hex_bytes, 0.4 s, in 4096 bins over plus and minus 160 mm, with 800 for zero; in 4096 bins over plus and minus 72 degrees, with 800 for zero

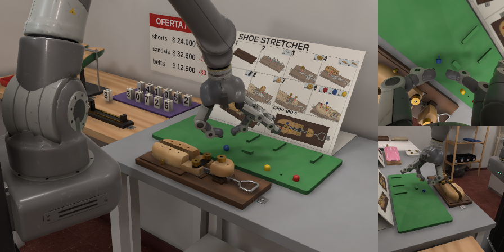R 105 480 1085, 15 97 18, 99 -16 3, 18, tips 0 -22 158, 30 122 159, 0 20 160, -30 124 157. Camera 547, 0 39 92, 100 -1 0

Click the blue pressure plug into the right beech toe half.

7AB7F87F87FF954810E088008008008007EE807800800800800800800
